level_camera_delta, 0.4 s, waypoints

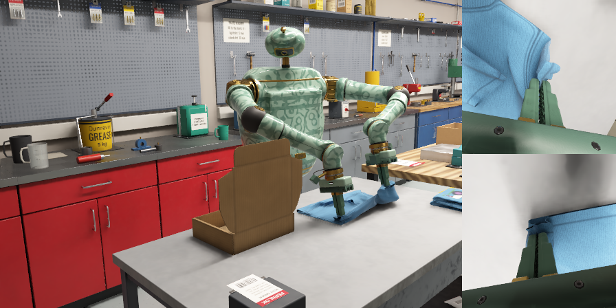R 365 486 1376, 15 97 -17, -63 23 75, 2. L 574 428 1527, 13 97 -21, 52 -25 -82, 4. Base. Camera 525, -1 19 98, 100 4 0

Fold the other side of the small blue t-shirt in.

R490500512492499492498 L470500530491480492496 B500500500
